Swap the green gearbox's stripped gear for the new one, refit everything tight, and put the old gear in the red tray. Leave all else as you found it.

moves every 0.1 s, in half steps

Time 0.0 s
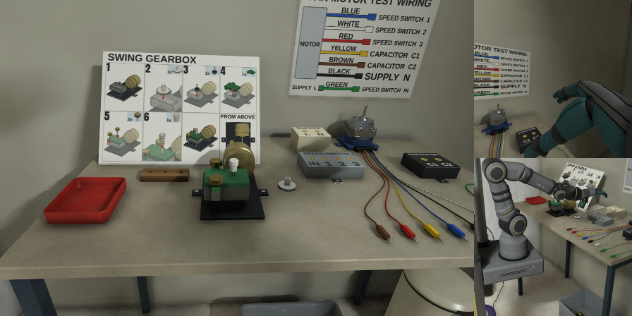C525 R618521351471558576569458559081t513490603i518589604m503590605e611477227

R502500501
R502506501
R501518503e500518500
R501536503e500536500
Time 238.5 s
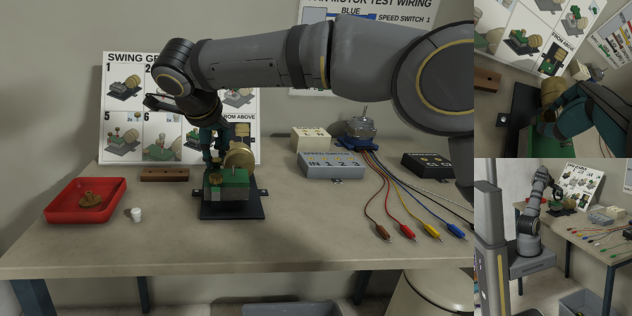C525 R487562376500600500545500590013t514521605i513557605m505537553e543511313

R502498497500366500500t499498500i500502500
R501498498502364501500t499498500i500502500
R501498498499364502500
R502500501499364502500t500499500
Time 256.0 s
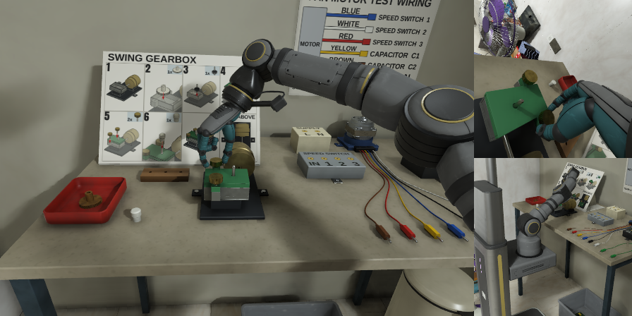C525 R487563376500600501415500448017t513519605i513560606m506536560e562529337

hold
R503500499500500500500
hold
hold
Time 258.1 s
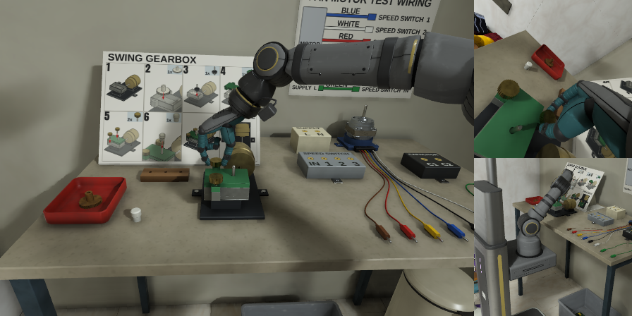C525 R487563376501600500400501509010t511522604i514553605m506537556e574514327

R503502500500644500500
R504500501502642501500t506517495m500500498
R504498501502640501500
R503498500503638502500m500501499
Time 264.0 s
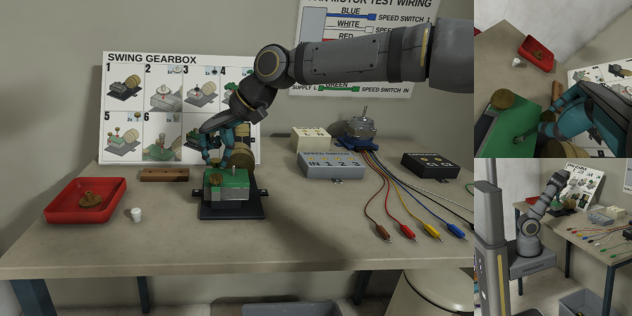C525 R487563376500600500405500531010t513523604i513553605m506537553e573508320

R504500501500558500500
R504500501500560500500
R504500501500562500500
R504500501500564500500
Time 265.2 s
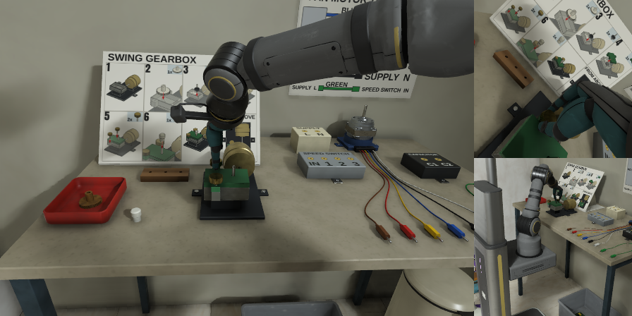C525 R487563376499600500487500599009t513524604i513554606m506537553e556502305

R504500498501562498500
R504500498499550497500
R503498499500488500500
hold
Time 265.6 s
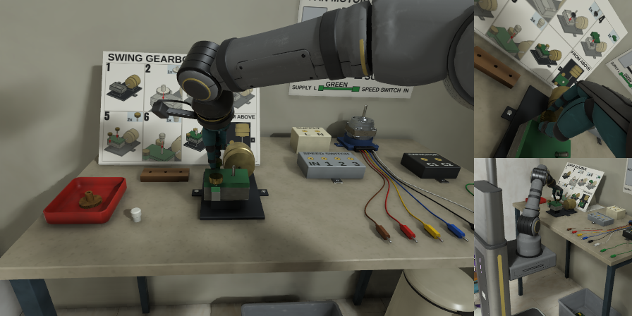C525 R487563376499600500516500599009t512523604i513553606m506537553e551504307

hold
hold
hold
R503498499500510500500
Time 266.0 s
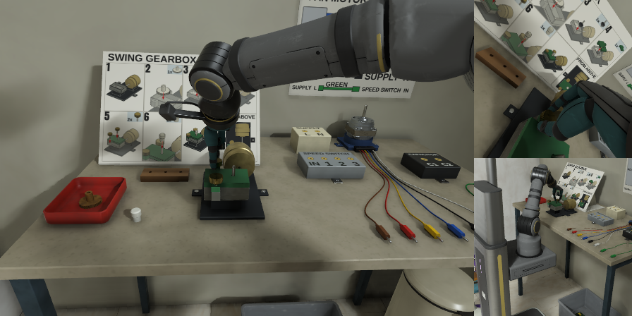C525 R487563376499600501505500600009t514523604i513553606m506537553e553503306

R503498499500524500500
R503498499500536500500
R503498499500546500500
R503498499500554500500
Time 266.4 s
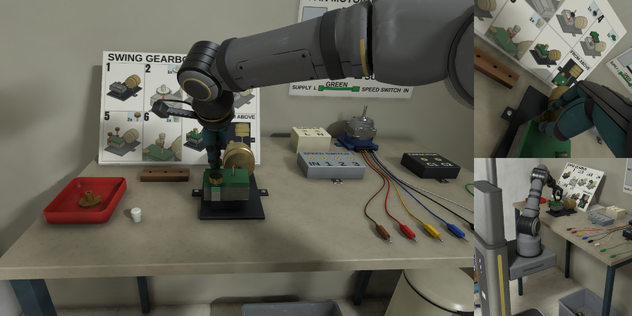C525 R487563376499600501524500597009t512523604i513553606m506537553e550505308

R504498498497556501500
R503498499500488500500
hold
hold
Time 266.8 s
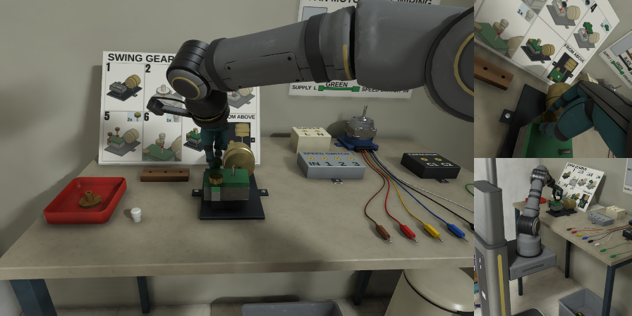C525 R487563376499600501529500596009t512523604i513553606m506537553e548506308

hold
hold
R503498499500506500500
R503498499500512500500
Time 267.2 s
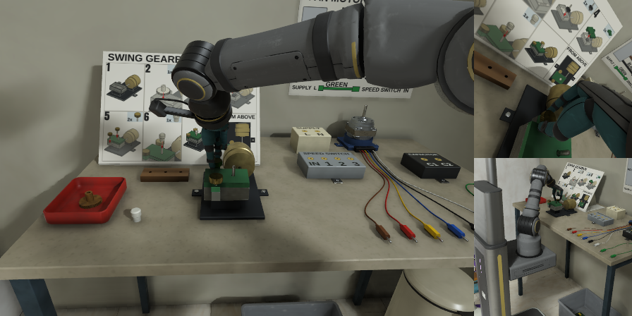C525 R487563376499600501528499596009t513523604i513553606m506537553e549506308

R503498499500518500500
R503498499500520500500
R503498499500522500500
R503498499499522502500
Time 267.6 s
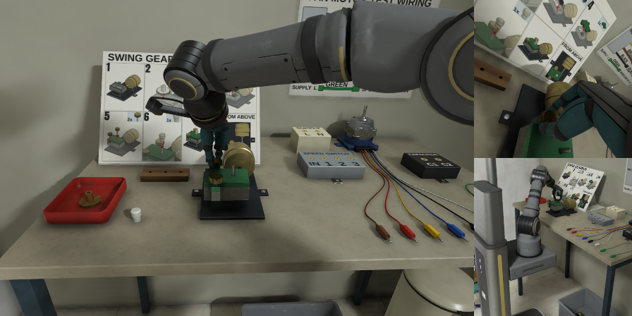C525 R487563376499600501538499592009t511523604i513553606m506537553e546508309

R503498499499524502500
R504498498500522500500
R504498498500518500500
R504498498500514500500t508528488m500501500
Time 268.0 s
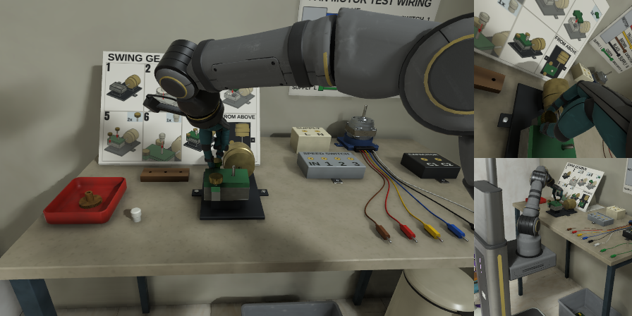C525 R486563376499600501550500587009t509524604i513553606m506537553e543510310

R503498499500494500500
hold
hold
hold
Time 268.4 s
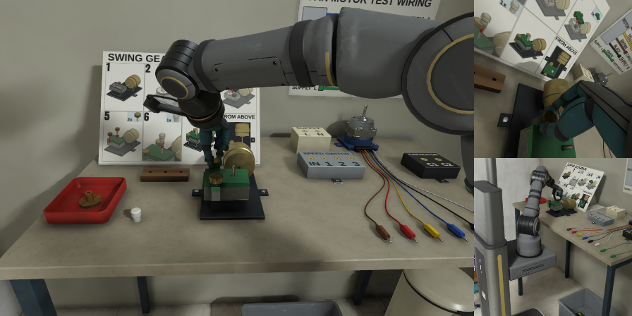C525 R487563376499600501548499588010t510523604i513553606m506538553e544509310

hold
Rt504515496i502484495
Rt499500500i500499500
R503496499t500499500i500501500
Rt500499500i500501500
Rt500499500i500501500
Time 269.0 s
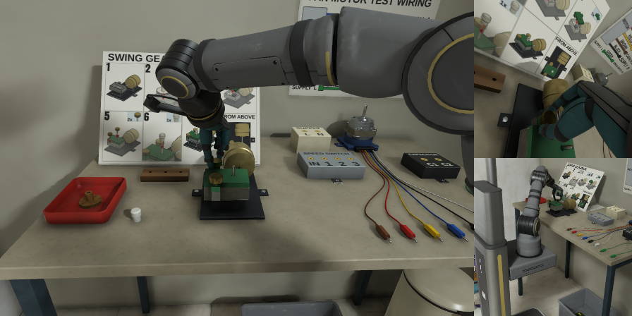C525 R487562376499600501547500588013t510521604i512556606m506538553e544509310

Rt500498500i500502500
Rt501493500i500508499m500499503
Rt502494500i500508499m500498506
Rt502497500i500505499m499498506
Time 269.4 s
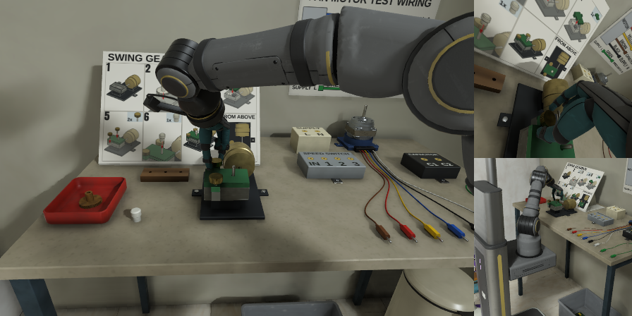C525 R487562376499600501547500588021t511516605i512563605m506536557e544509310

Ri500501500m499500506
hold
R502498501i500499500m500501503
R502496501t501500500
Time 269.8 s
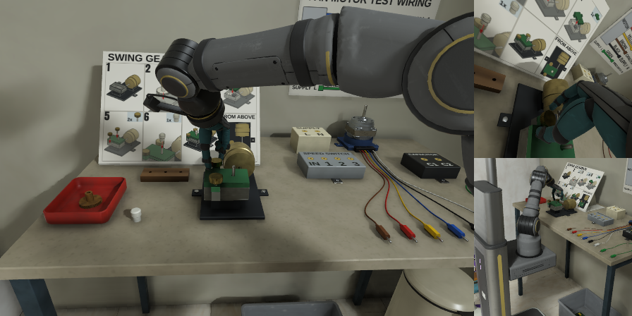C525 R487562376499600501547500588021t512516604i513563605m505537562e544509310

Rm500500501
R503490499
R503480499
R503474499500488500500
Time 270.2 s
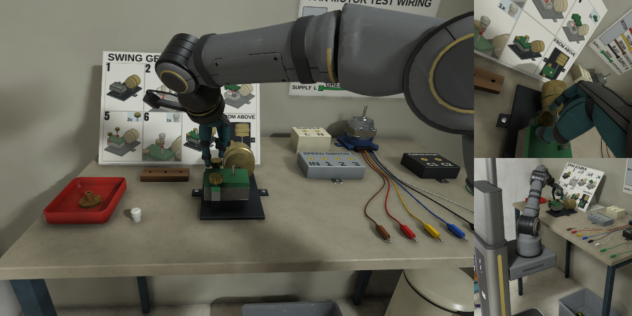C525 R487560376499600501547500588021t513516604i513563605m505537562e544509310

R502476497500464500500
R503480492500432500500
R505482486500404500500
R504484481500386500500
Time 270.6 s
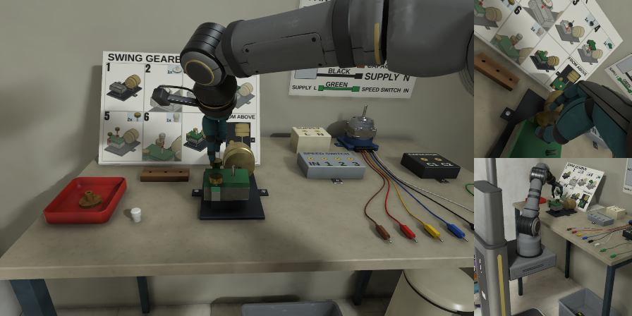C525 R487557374499600500505500600021t513516604i513563605m505537562e552503305

R504486476500378500500
R504490473500376500500
R504492473500376500500
R505496475500376500500
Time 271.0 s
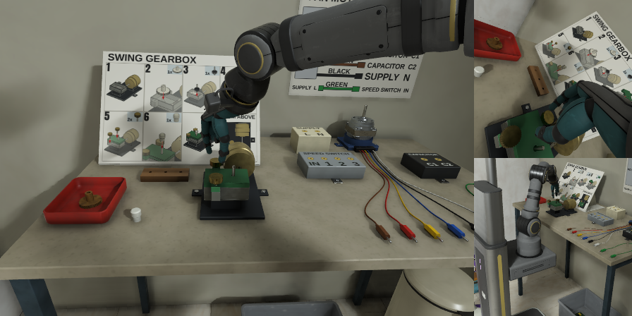C525 R487556369501600500435501576021t513516604i513563605m505537562e563498300

R504498476499374502500
R503500475499374502500e540526572
R502498472498372503500
R504498473498372503500
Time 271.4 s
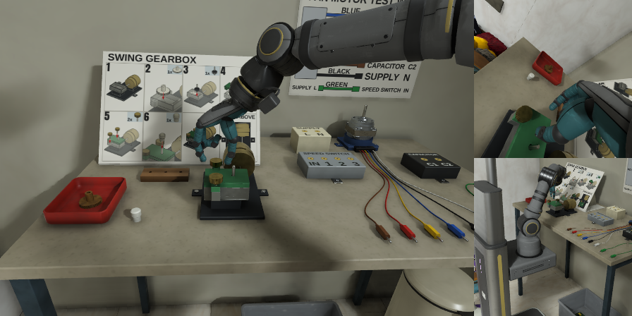C525 R488556364502600501400502509021t513516604i513563605m505537562e570501310

R505500472498372503500
R505502475498376503500
R505502475496380502500
R506502477497396501500
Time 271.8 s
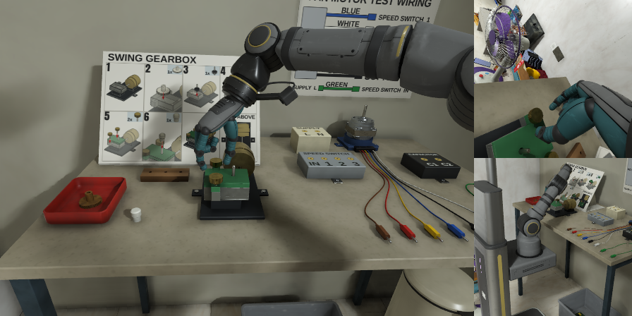C525 R488556360499600501421500439021t513516604i513563605m505537562e568513326

R504504481498418499500
R504502488498446499500
hold
R504500498498490499500
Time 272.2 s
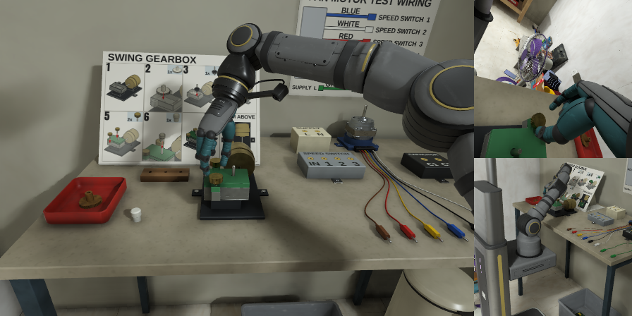C525 R488556358499600500444500417021t513516604i513563605m505537562e560521331

hold
hold
hold
R500510500t500503500i500497500
R500520500t501512498i502488498m500500499
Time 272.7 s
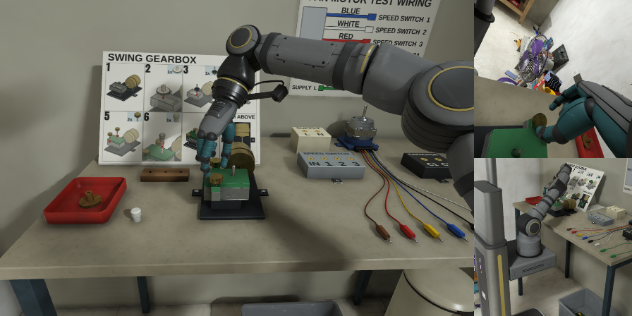C525 R488557358500600500444500417021t513516604i513562605m505537562e559521331

R500528500t500505499i500496499m500499500
R503526499t500499500i500502500m500500501
R503518499t499494501i499506501m500500501
Rt500495501
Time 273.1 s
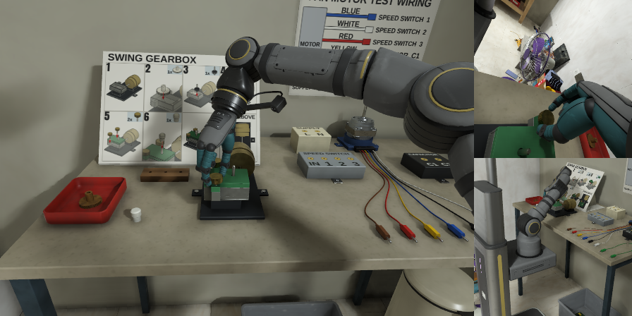C525 R488562357500600500444500417017t513518604i513560605m505536563e561521332

Rt500498500
R502498501
hold
Rt500503500i500498500
Rt500505500i500496500
hold
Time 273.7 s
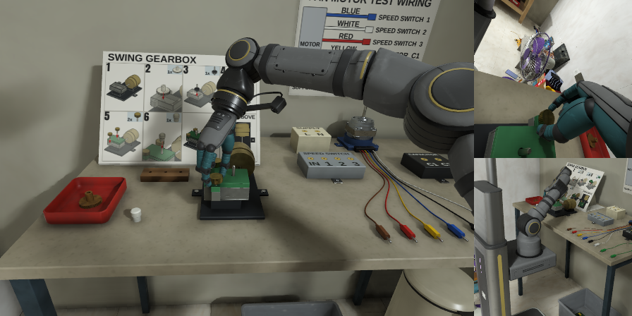C525 R488562358500600500444500417016t513519604i513559605m505536563e561521332

Rt500504500i500496500
Rt500499500i500496500
Ri500496500
Ri500496500
Rt500501500i500499500
Rt501508499i501494498m500500499
Rt501514497i502488496m500500497
R502500501500502500500t501517496i502485495
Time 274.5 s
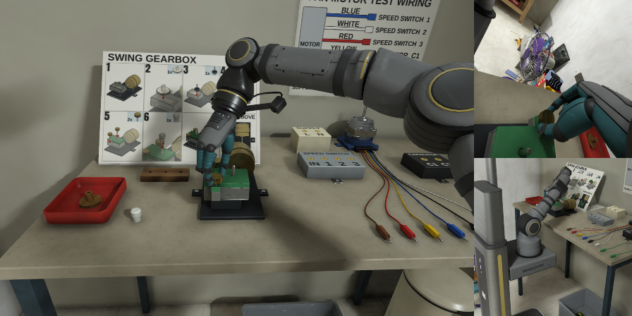C525 R488562358500600500444500417011t513521604i513554605m505537562e561521332

R502500501498514499500m500500497
R502498501498530499500i502485495m500500497
R502498501501548498500
R502498501500560500500m500500497
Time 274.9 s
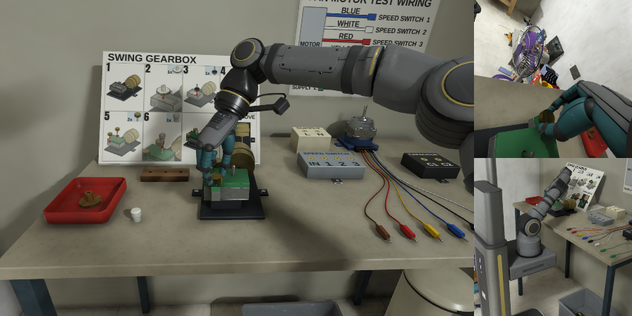C525 R488562358500600500432500427010t512522604i514553605m505537558e564518330

R503500499500568500500
R502500501500572500500
R502500501500572500500t503516495m500500498
R502498501500574500500
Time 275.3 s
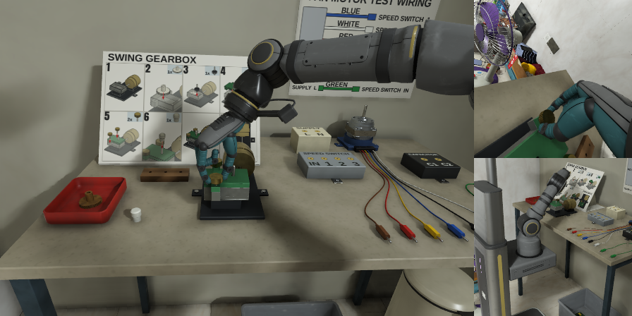C525 R488562358501600500408500462010t511522604i514553605m505537556e571509321

R503500499500578500500
R503500499502586501500m500501498
R503500499500602500500
R503500499501614498500
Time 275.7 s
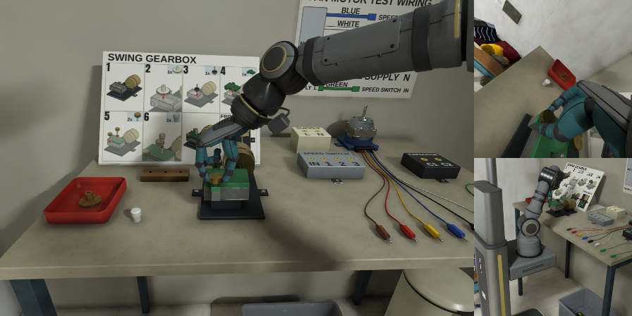C525 R488562358500600499401501514010t511522604i514553605m505537553e572499306

R503500499501614498500
R501500498501608498500
R501500498500604500500
R501500498500604500500t505515496
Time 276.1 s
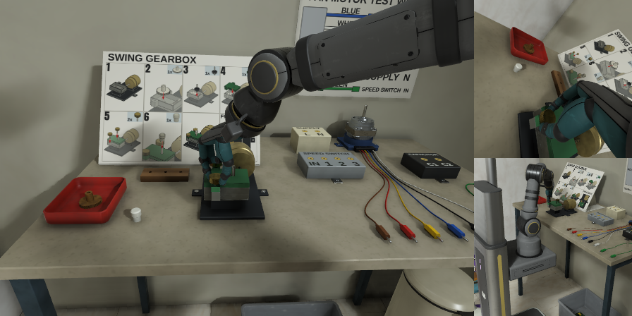C525 R488562358501600499427502568010t511523604i513554605m505538553e566496293

R501500498503608499500
R501500498504616498500
R500500500504622498500
R500500500504626498500
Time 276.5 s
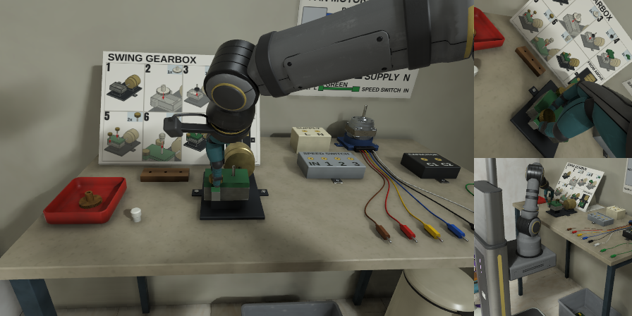C525 R488562358500600499495501600010t513524604i513555605m505538553e561497296

R500500500502628497500
R500500500501630498500
R500500500499620497500
R499500497501580496500
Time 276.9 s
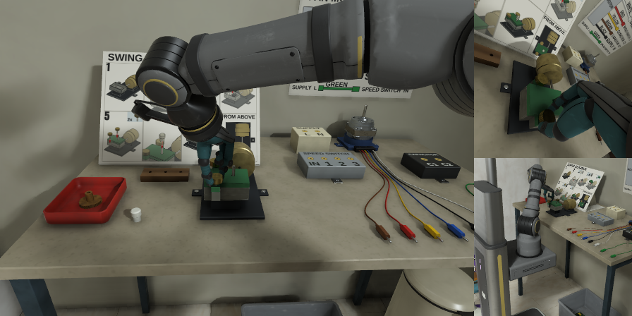C525 R489562358499600500566501575010t513523604i513554605m505538553e546507307

R499500497501538496500
hold
hold
R500500500500498500500t502513496i502485495
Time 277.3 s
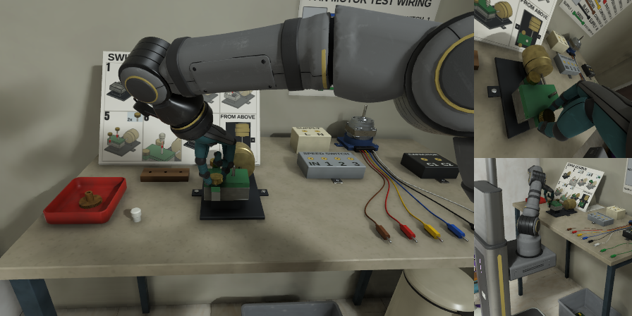C525 R489562358500600500578500563010t514523604i513554605m505538553e542510309

R500500500500484500500t501506498i501493498
R500500500498462499500t500499500i500501500
R500500500498426499500
R500500500497396501500t500498500i500501500
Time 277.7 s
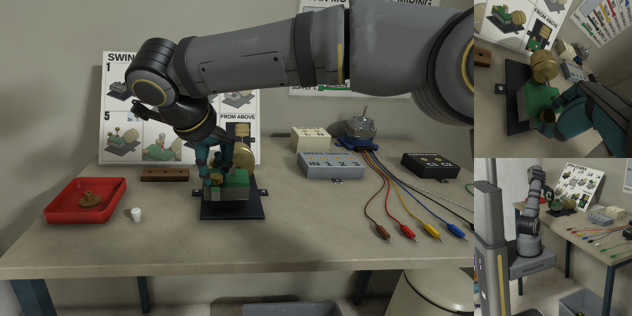C525 R488562358500600500563500577012t514522604i513557606m505538553e546506306

R501498498499376502500t500498500i501501500
R501498498500368500500t500497500i501502500
R503498499500368500500
R503498499499370502500i500501500
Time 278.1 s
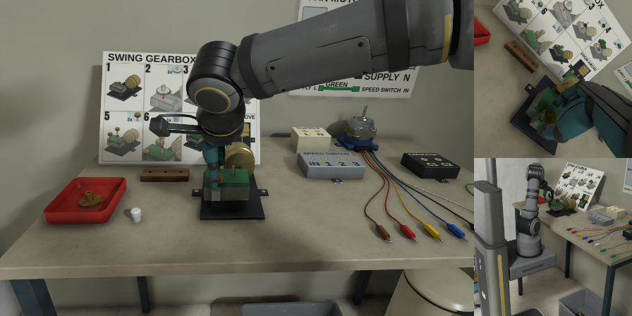C525 R488562357501600499490501600016t514520604i514559606m505538553e561497296

R502498501501380503500
R501496503501388503500
R501496506501394503500
R501496506501392503500e524508546
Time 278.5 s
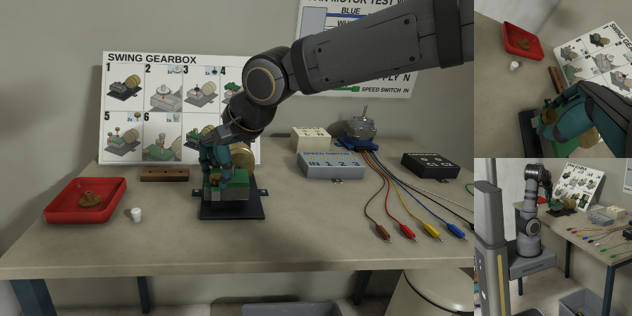C525 R488562357502600499428502569017t514519604i514560606m505538553e566496292

R499496504499390504500
R499494504498382503500t499500500i499500500m500499504
R499494502498372503500m500500505
R500496500498366503500m500500505
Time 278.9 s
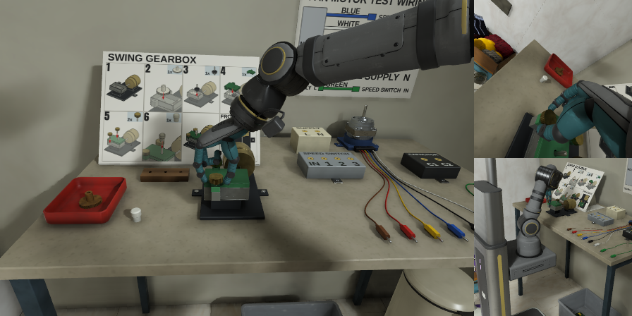C525 R488562357502600501401502516017t513519604i513560606m505537555e571500308

R502496501498364503500m500500505
R503498502496364502500
R503502502497370501500m500499503
R503504502496408499500m500500502
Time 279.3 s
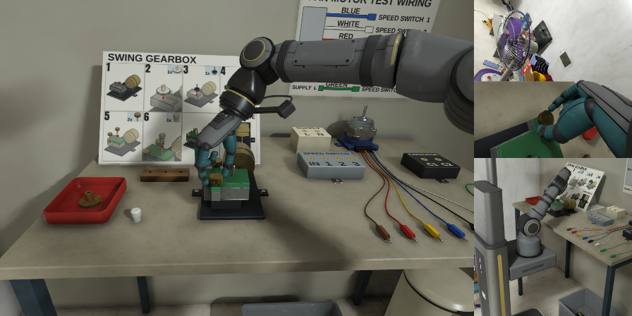C525 R488562358500600501428500431017t513519604i513560606m505537561e566516328

R503504499498452499500
R504500501498484499500
hold
hold
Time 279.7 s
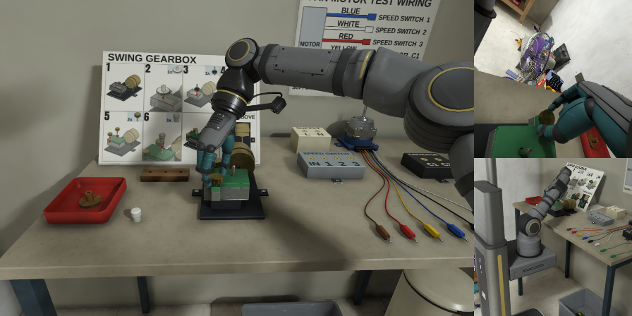C525 R488562358500600500444500417017t513519604i513560606m505537562e560521331

Rt500502500i500496499
Rt500504500i500494499
Rt500504500i500494500
Rt500499500
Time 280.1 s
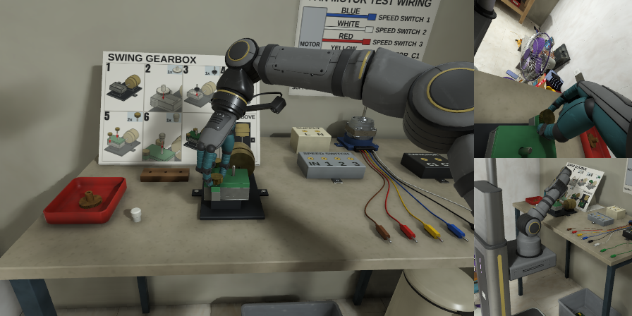C525 R488562358500600500444500417013t513520604i513556605m505537562e560521331

Rt500502500i500499500
Rt500509498i501493497m500500499
Rt501516496i502487495m500500497
Rt501516495i502486495
R501498498500504500500t501516495i502486495m500500497
R501498498500542500500m500500497
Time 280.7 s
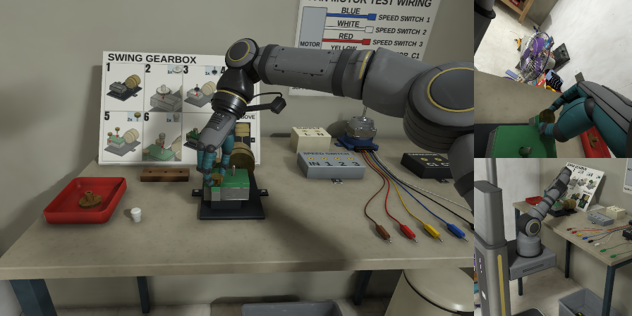C525 R488562358500600500442500418011t513522604i513554605m505537559e560521331

R501498498500588500500
R501498498500624500500m500500497
R500498500500638500500
R502498501500640500500
